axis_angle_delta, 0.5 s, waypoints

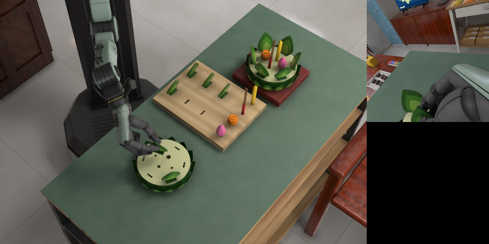R 683 51 137, 36 72 -59, 74 -61 -30, 2, tips 20 43 148, 30 64 150, 8 65 149, -14 51 68. Base. Camera 1549 -83 1480, -56 15 -81, 27 96 -1

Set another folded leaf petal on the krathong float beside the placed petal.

position: 5.4 -4.7 -1.1; rotation: 0.01 -0.06 -1.00 16.3; gripper: 0.0; thumb: 0.2 1.7 -0.5; index: -0.2 -0.9 -0.3; middle: -0.1 -0.7 -0.3; ring: 0.0 0.0 0.0
base: 0.0 0.0 0.0
